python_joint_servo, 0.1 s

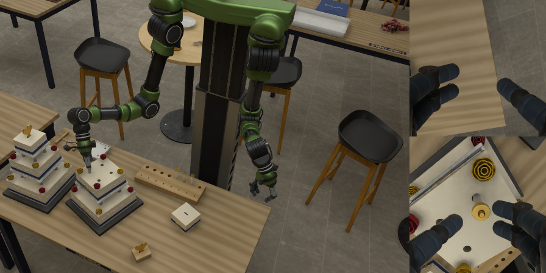R joints 24 12 100 33 -96 122, 521 -365 1013, -8 -4 -100, -73 -68 9, 30, tips 0 -24 145, 12 23 146, -12 22 146. L joints 22 -15 131 -29 -88 -137, 350 388 1032, 0 0 -100, 31 95 0, 38, tips 0 28 145, 12 -27 146, -12 -27 147. Torso joints 768. Base. Camera 1471 528 2293, -70 -26 -66, -41 91 7
right.servo_j([0.423, 0.205, 1.747, 0.568, -1.683, 2.126])
right.gripper.move(0.030)
right.move_thumb(0.000, -0.024, 0.145)
right.move_index(0.012, 0.023, 0.146)
right.move_middle(-0.012, 0.022, 0.146)
left.servo_j([0.388, -0.254, 2.285, -0.510, -1.537, -2.389])
left.gripper.move(0.038)
left.move_thumb(0.000, 0.028, 0.145)
left.move_index(0.012, -0.027, 0.146)
left.move_middle(-0.012, -0.027, 0.147)
torso.move(0.768)
base.move(0.000, 0.000, 0.000)

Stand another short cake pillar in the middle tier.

right.servo_j([0.399, 0.123, 1.881, 0.595, -1.742, 2.124])
right.gripper.move(0.029)
right.move_middle(-0.012, 0.023, 0.146)
left.servo_j([0.389, -0.255, 2.286, -0.509, -1.536, -2.390])
left.move_thumb(0.000, 0.029, 0.145)
left.move_middle(-0.012, -0.027, 0.146)
